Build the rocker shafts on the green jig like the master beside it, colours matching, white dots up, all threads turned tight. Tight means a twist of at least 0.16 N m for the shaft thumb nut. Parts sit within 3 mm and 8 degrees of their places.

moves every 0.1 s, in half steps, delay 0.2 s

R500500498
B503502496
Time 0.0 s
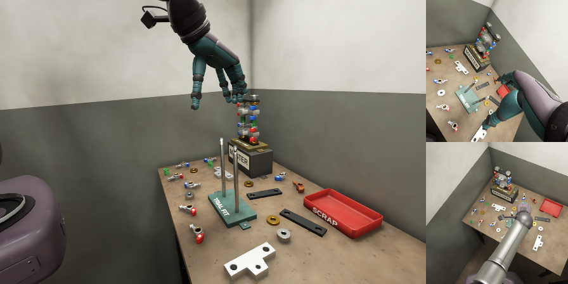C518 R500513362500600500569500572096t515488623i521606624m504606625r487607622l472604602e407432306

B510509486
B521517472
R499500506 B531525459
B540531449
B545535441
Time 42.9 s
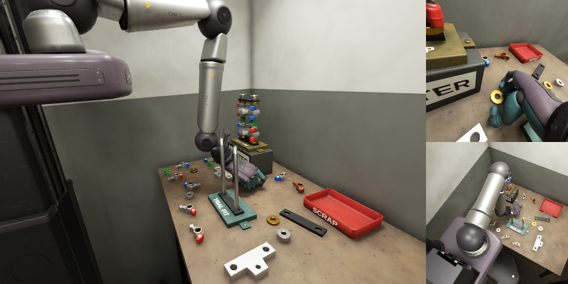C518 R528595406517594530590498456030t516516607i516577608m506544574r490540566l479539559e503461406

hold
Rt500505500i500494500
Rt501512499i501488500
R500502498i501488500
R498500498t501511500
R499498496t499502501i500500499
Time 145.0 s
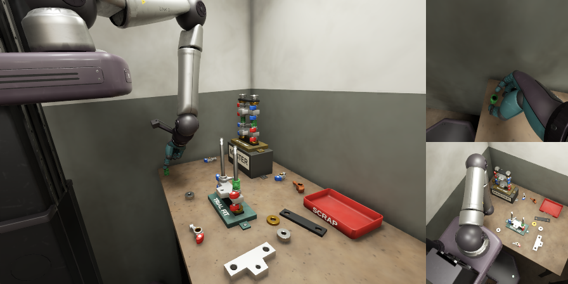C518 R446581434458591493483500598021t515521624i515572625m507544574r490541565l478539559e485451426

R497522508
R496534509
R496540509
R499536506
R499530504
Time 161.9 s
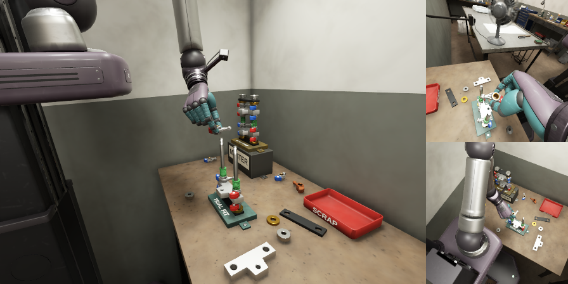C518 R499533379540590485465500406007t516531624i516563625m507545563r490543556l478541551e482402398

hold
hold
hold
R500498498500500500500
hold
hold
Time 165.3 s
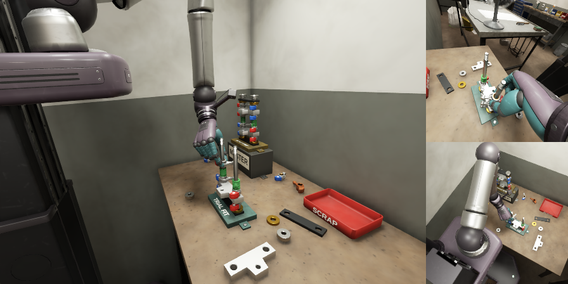C518 R504561384538592486462502408007t516532624i516563625m507545563r490543556l478541551e494427409

hold
Rt501512496i502488496
Rt500504499i500496499
Rt500499500i500501500
Rt500497500i500503500
Rt500495500i500505500
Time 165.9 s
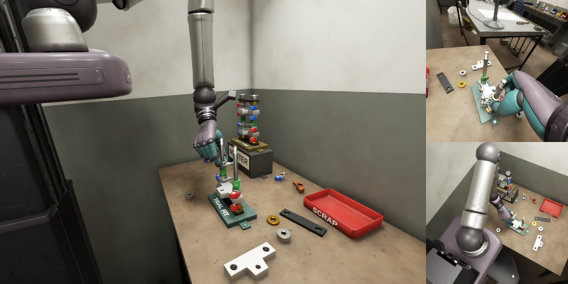C518 R504561384538592487462502408008t516531624i516563625m507545563r490543556l478541551e494428409

Rt500490500i500510500m500499505r500500503l500500503
Rt499492500i499507500m500498507r500499504l500499503
Rm500498508r501497505l501498506
Rm500500506r500498505
Rm500501504r500499505l500500503
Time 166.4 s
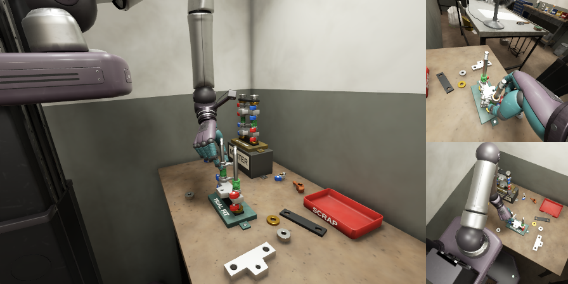C518 R504561384538592487462502408022t516521624i515573625m507543568r490542559l478541554e494427409

R498496498l500500502
R498480498500498500500r500500502l500500502
R494458499498492500500m500500501r500500502
R480432500496476497500r500500501
R464412506495456495500e424420525
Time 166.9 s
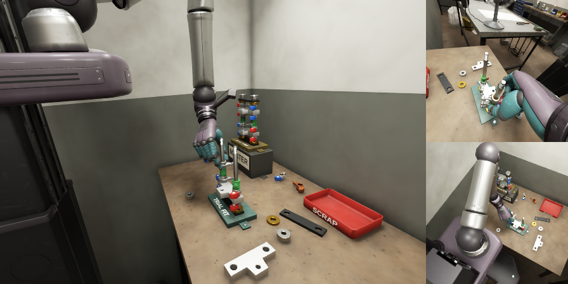C518 R504560384538592487462502407023t515520624i515573625m507544573r490540565l478539559e494427408

R454400508495440493500e401408531
R455398512497430493500e392406525
R481408517499426492500
R515426521499426492500
R560452527501430492500
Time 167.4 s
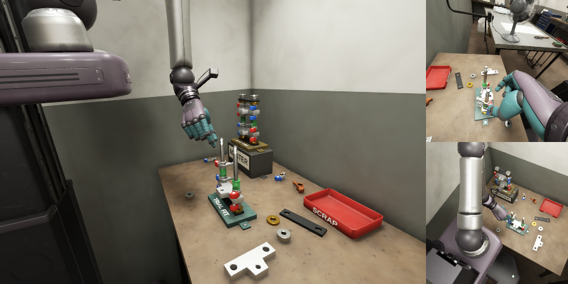C518 R497542387543590498496500400023t515520624i515573625m507544574r490540566l478539559e480411412

R598476532501436492500
R624498534501442494500
R638516535501448494500
R640534533501452494500
R638550533503454494500
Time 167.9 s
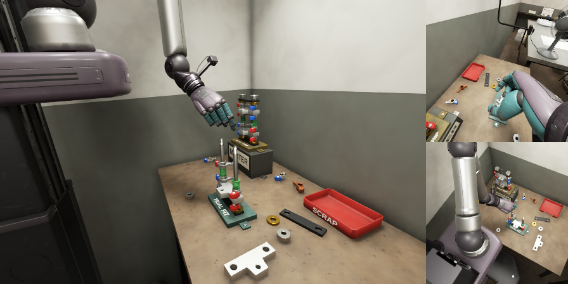C518 R513535394544588520540500408023t515520624i515573625m507544574r490540566l478539559e472403411

R630566535503452494500
R620582536503452496500
R605598537505450497500
R593612537505450495500
R583624537505452495500
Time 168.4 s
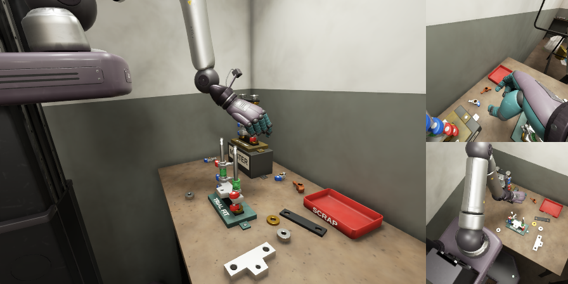C518 R538546403537586534568500427023t515520624i515573625m507544574r490540566l478539559e485415409

R573632535505454497500
R559628531507460497500
R544616524505468497500
R530592514504480499500
R517568507502488498500
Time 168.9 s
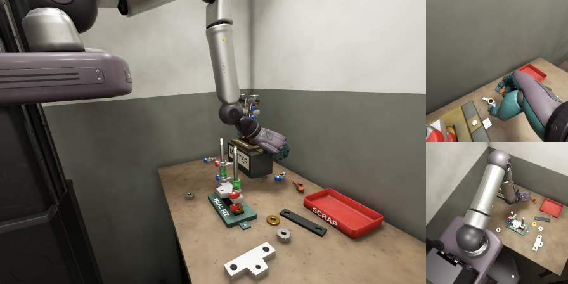C518 R553571411526585547588500452023t515520624i515573625m507544574r490540566l478539559e503439403

R508542501
hold
hold
hold
hold
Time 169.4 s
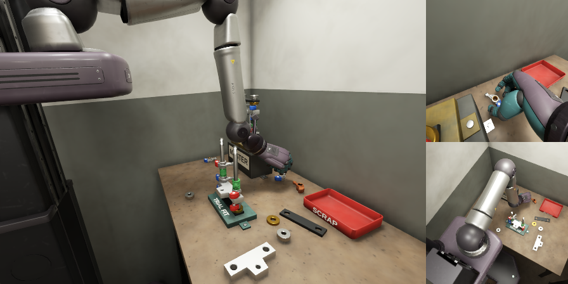C518 R556582413523584549591500458023t515520624i515573625m507544574r490540566l478539559e507453399

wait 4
R498498500
hold
hold
R505508497
R509520496500498500500
R511534494
R511540494
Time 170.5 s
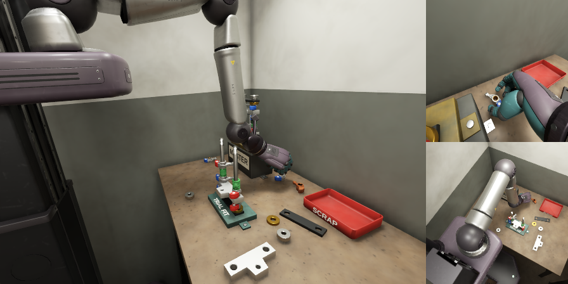C518 R557583413523584549591500458023t515520624i515573625m507544574r490540566l478539559e507454399

R507536493
R503528494
R501518496
hold
hold
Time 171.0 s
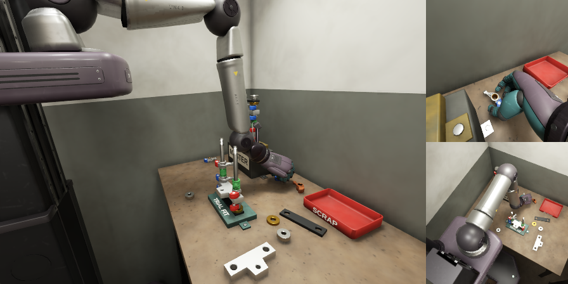C518 R559590412522584549591500459023t515520624i515573625m507544574r490540566l478539559e508461398

hold
hold
Rt500505500i500495500
Rt500511500i500489500
Rt499511500i500489500
Rt500507500
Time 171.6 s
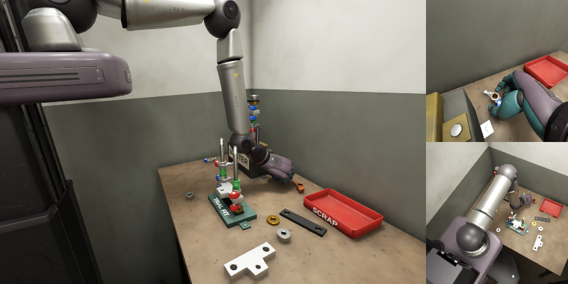C518 R559590412522584549591500459020t515523624i515571625m507544574r490540566l478539559e508462398

Rt500501499i501497499
Rt501508497i502492497m500500497r500500497l501500498
Rt502514495i503486495
Rm500500497r500500497l501501497
R498496498t502516496i502485496m500500497r500500497
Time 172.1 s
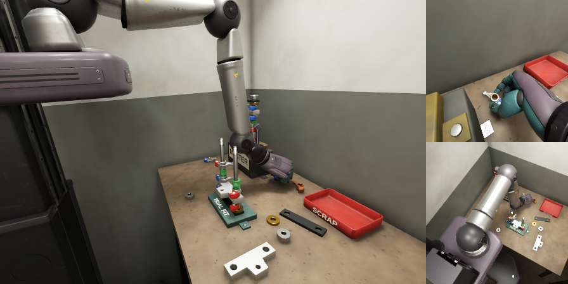C518 R559590412522584549591500459011t515528624i516565625m507544573r490540564l479539558e508462398

R498482498i501485495m500500497l501500498e499486506
R499464496t502513497i501487496m500500497r500500497l500500498e497466504
R498438487500494500500t501507498i500492498m500500497l500500498e501438492
R496414475500488500500t501506499i500494499m500500497r500501497l500500498e507416471
R493392458500480500500t501508498i501492498m500500497r500501497l500501498e509392451
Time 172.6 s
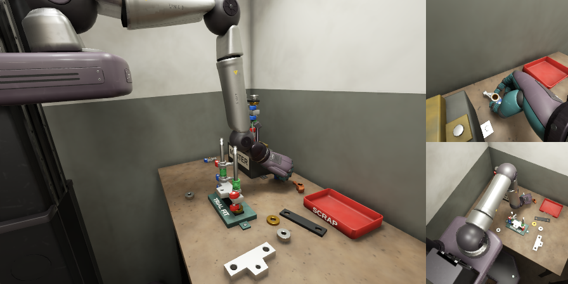C518 R559586412522584550591500460011t515528624i515564625m507544568r490540560l479540554e508458398

R490378443502476500500t501510497i501490497m500500497l500501498
R478374431502472500500t502512497i502488497r500501498l500501498
R465376425502470500500t502514496i502487496m500501498
R448384417500470500500t502515496i503486496r500501499
R436392415500472500500t502516496i503485495r499501499
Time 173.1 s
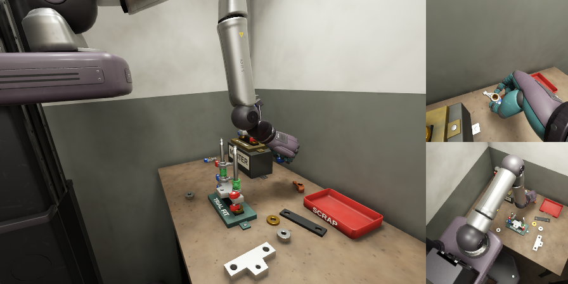C518 R557566403515584552596500472011t515528624i515565625m507544564r490541557l478541552e509440388

R426400414502472500500i502484495r499502499e473404414
R418406412502474500500
R414410411502474502500
R410416411502474502500
R409422408502474500500
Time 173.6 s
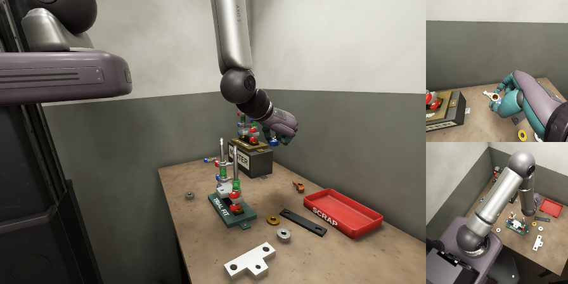C518 R543545386505584554600499491011t516529624i515564625m507545563r490543556l478541551e506419371

R407434408500476500500
R410458415500478500500
R418482426500482500500
R439504446502488502500
R458516464502492500500
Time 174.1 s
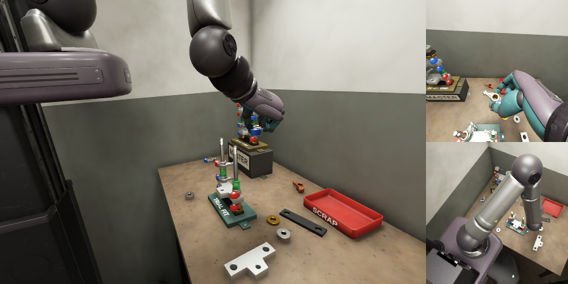C518 R526532368497584554600499507011t516529624i515564625m507545563r490543556l478541551e497406356

hold
R487508492
hold
hold
hold
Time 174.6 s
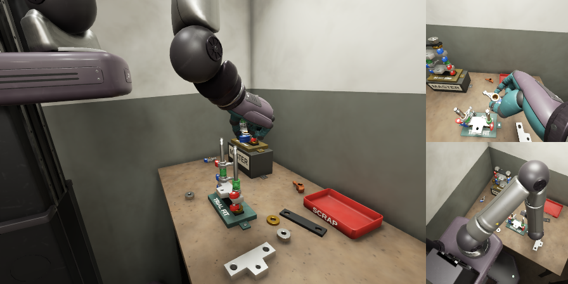C518 R519534362494584554599500512011t516529624i515564625m507545563r490543556l478541551e498408349

Rt501517495
hold
hold
hold
R485502503498502502500
R472504509496504501500
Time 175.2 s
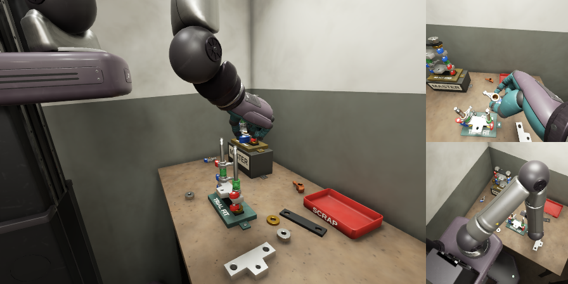C518 R519534362494584554599500512011t515529624i515564625m507545563r490543556l478541551e499408349

R461506513
R461510513496504499500e508510510
R470516509
R483522503
R492526501
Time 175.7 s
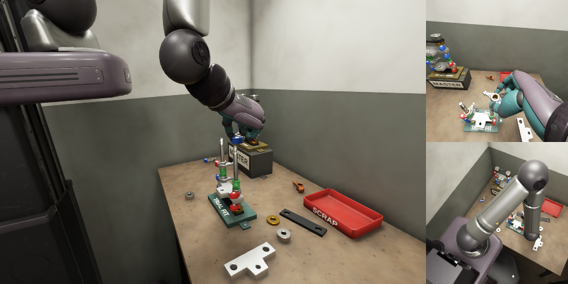C518 R514535364494585553600500510011t515529624i515564625m507545563r490543556l478541551e499409350

R496530499
R496532499
R496538499
R498554500
R498572500
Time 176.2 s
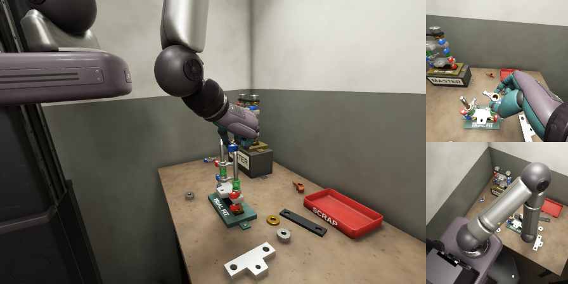C518 R512541364495585552600500509011t515529624i515564625m507545563r490543556l478541551e504416349

R498582500
R498582498
R498568498
R498552498
R498532500
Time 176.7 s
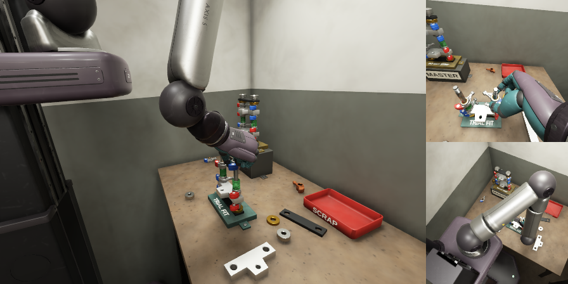C518 R512556364495585552600500509011t516529624i515564625m507545563r490543556l478541551e511432345

hold
hold
hold
hold
Rt500508498i501492498
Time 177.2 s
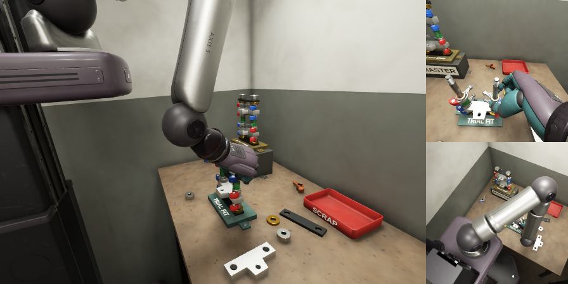C518 R512561364495585552600500509011t516529624i515564625m507545563r490543556l478541551e512436345

Rt500499500i500499500
Rt500498500i500502500
Rt500496500i500504500
Rt500490500i500511500m500500502r500499502l500499502
R498498500t500489500i500512500m500499507r501497503l501497503
Ri500509500m500498508r500499505l501498505
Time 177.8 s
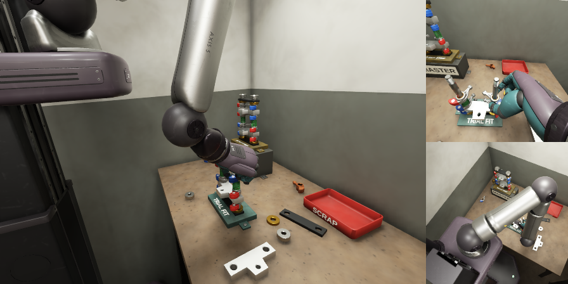C518 R512561364495585552600500509015t516526624i515567625m507545563r490543556l478541551e512437345

Rt499497500i500503500m499499507r500499503
Rm499500505r500501505
Rr500499505l500500502
R498490500
R498474498m500500501l500500502
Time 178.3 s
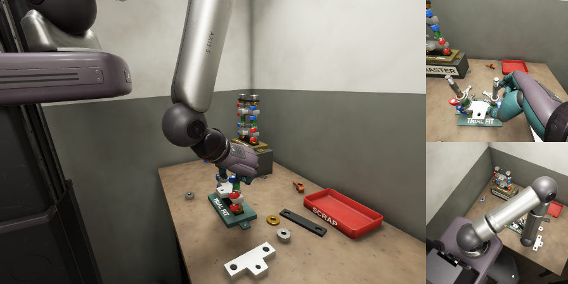C518 R512561364495585552600500509030t515516624i515578625m506543572r490541561l479539556e512436345

R502462480496492499500r500500501e488460510
R505462448490480498500l501500502
R511478415484468497500
R512504386480462496500
R511528372479460494500
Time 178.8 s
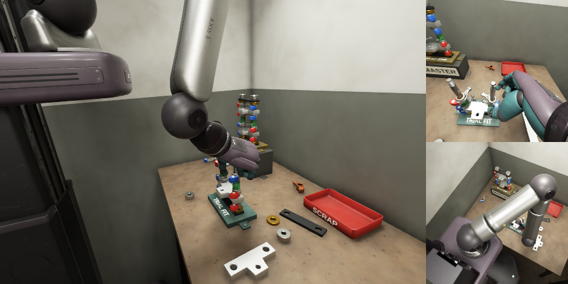C518 R513557361493586550599500513030t515516624i515578625m506543574r490540566l478539559e511431346

R508548367481462494500
R505564371483468495500
R502578378487474496500
R498586396491482496500
R498590422494488497500
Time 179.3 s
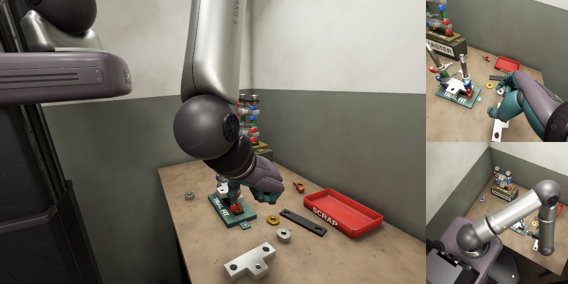C518 R515564334485592535592500539030t515516624i515578625m506543574r490540566l479539560e511440336

R497580449
R497566473496496497500
R496544487
R497524495
hold
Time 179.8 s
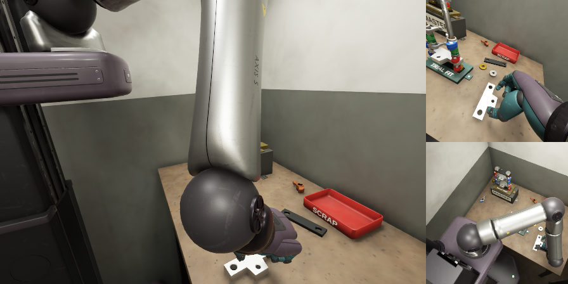C518 R516579321484594531589500546030t515516624i515578625m506543574r490540566l479539560e511454328

R498502500500500500500
hold
hold
hold
hold
hold
